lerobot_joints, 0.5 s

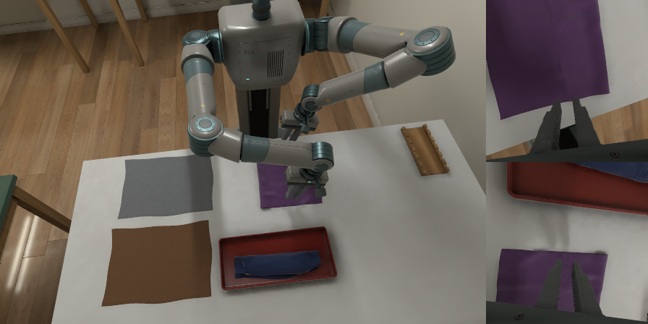R joints 95 3 -98 82 -87 97 -98, 601 35 926, 0 -24 -97, -7 -97 24, 18. L joints 121 25 -126 142 84 -40 109, 376 52 927, 0 -28 -96, -6 -96 28, 21. Torso joints 664. Base. Camera 1036 -133 1934, -51 1 -86, 11 99 -6
{"right_j1.pos": 95.4, "right_j2.pos": 2.7, "right_j3.pos": -97.7, "right_j4.pos": 82.1, "right_j5.pos": -86.7, "right_j6.pos": 96.8, "right_j7.pos": -97.5, "right_grip.pos": 14, "left_j1.pos": 120.5, "left_j2.pos": 25.5, "left_j3.pos": -125.7, "left_j4.pos": 142.0, "left_j5.pos": 84.1, "left_j6.pos": -40.5, "left_j7.pos": 108.8, "left_grip.pos": 16, "t1.pos": 664.0, "forward.pos": 0.0, "left.pos": 0.0, "turn_left.pos": 0.0}

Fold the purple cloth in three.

{"right_j1.pos": 93.9, "right_j2.pos": -0.7, "right_j3.pos": -94.7, "right_j4.pos": 77.8, "right_j5.pos": -86.7, "right_j6.pos": 92.6, "right_j7.pos": -98.0, "right_grip.pos": 14, "left_j1.pos": 122.6, "left_j2.pos": 28.6, "left_j3.pos": -126.9, "left_j4.pos": 142.3, "left_j5.pos": 91.3, "left_j6.pos": -49.5, "left_j7.pos": 100.8, "left_grip.pos": 16, "t1.pos": 663.8, "forward.pos": 0.0, "left.pos": 0.0, "turn_left.pos": 0.0}
